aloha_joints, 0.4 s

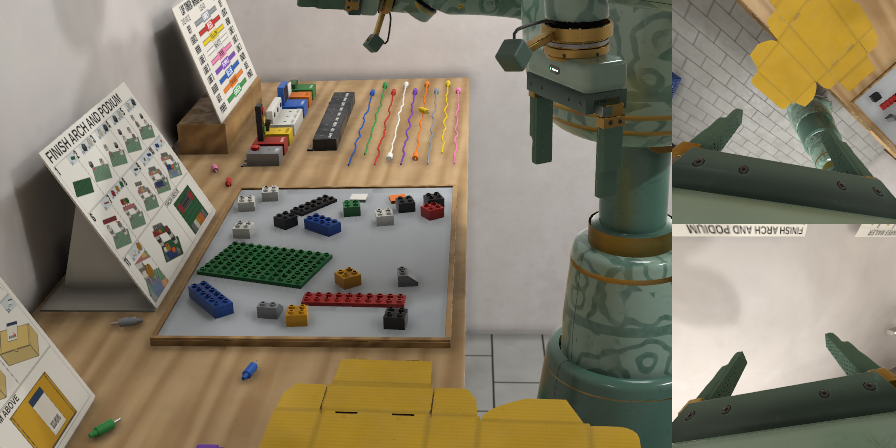R joints -36 15 24 130 92 0 106, 355 -413 455, 98 -13 14, 15 98 -15, 110. L joints 27 66 -36 128 110 -121 90, 318 320 366, 0 0 -100, -1 -100 0, 110. Torso joints 583. Base. Camera 905 1207 736, -32 -87 -37, -93 36 -6
[0.470, 1.144, -0.625, 2.229, 1.911, -2.109, 1.568, 1.00, -0.634, 0.269, 0.420, 2.269, 1.609, -0.005, 1.844, 1.00, 0.583, 0.000, 0.000, 0.000]

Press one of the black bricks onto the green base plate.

[0.471, 1.144, -0.625, 2.230, 1.912, -2.109, 1.569, 1.00, -0.763, 0.366, 0.569, 2.307, 1.706, -0.598, 1.804, 1.00, 0.583, 0.000, 0.000, 0.001]
